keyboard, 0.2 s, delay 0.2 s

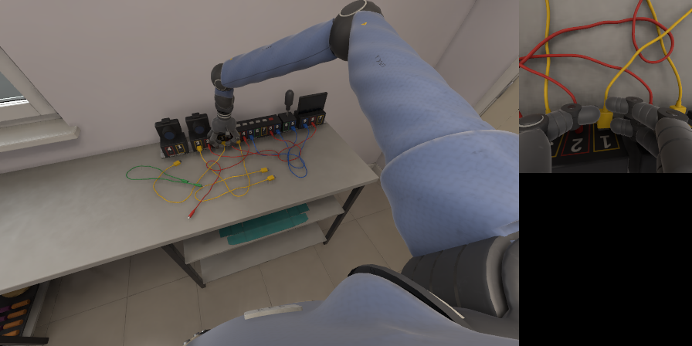R -180 667 763, -15 99 6, -96 -13 -25, 9, tips 0 -19 159, 15 9 161, -15 18 160. Base. Head -19 49. Camera 709, 0 75 66, 100 0 0

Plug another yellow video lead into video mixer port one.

> w1 i2 q1 l2 x9 thumb 0 -1 1 index 0 1 1 middle 0 1 1
